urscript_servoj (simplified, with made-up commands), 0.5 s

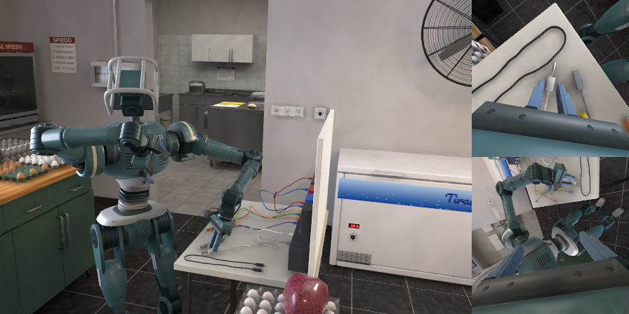R joints -62 141 74 79 -18 94 -172, 418 -114 412, -48 61 -62, 35 -52 -78, 110. L joints 70 50 -95 107 87 -62 -51, 389 145 27, -10 -32 -94, -96 27 1, 24. Torso joints 489. Base. Camera 1606 -738 771, -75 61 -24, 63 78 2
right: servoj([-1.0754, 2.4539, 1.2939, 1.3855, -0.3068, 1.6452, -3.0068])
right: rq_move(0)
left: servoj([1.2170, 0.8704, -1.6563, 1.8711, 1.5190, -1.0801, -0.8880])
left: rq_move(198)
set_torso([0.489])
set_base([0.000, 0.000, 0.0000])

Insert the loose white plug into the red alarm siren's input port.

left: servoj([1.1913, 0.8583, -1.6641, 1.8452, 1.5017, -1.0575, -0.9000])
